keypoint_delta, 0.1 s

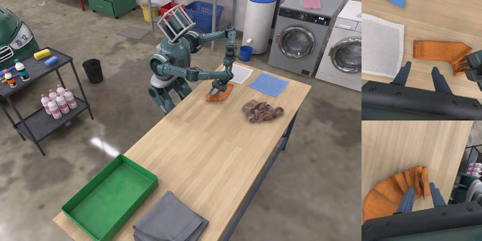R 190 1307 1637, -53 85 3, -85 -53 5, 37. L 326 1200 1786, 0 100 -1, -60 -1 -80, 50. Base. Camera 1350, -3 69 72, 100 4 0

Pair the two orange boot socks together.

R482475501543512499526525500 L500500500500501500500500501 B500500500
